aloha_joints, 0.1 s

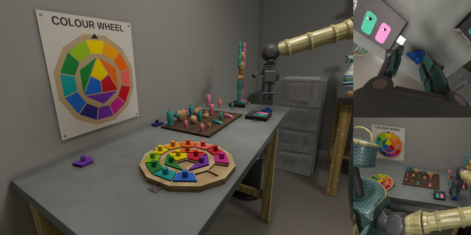R joints 133 61 41 107 -74 -75 -7, 691 -421 77, 0 1 -100, 67 -74 -1, 50. Torso joints 510. Base. Camera 62 570 297, 80 -53 -27, -56 -83 -4
[2.315, 1.058, 0.711, 1.867, -1.284, -1.305, -0.117, 0.45, 0.510, 0.000, 0.000, 0.000]

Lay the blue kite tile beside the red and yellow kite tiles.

[2.314, 1.069, 0.698, 1.844, -1.299, -1.306, -0.164, 0.45, 0.511, 0.000, 0.000, 0.000]
